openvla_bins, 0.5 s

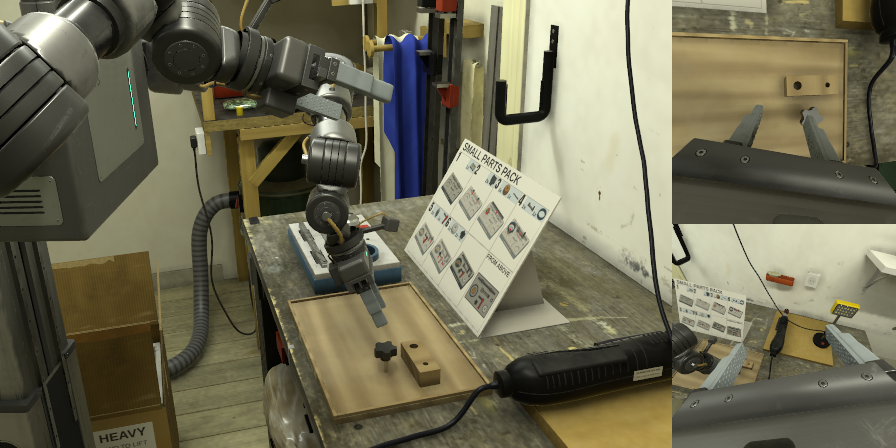R 22 -145 851, 86 24 45, 47 -3 -88, 110. L 75 152 1262, 43 86 28, -1 31 -95, 58. Camera 722, -4 -92 -38

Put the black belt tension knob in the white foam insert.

128 128 128 128 128 128 255 131 148 98 140 137 127 134
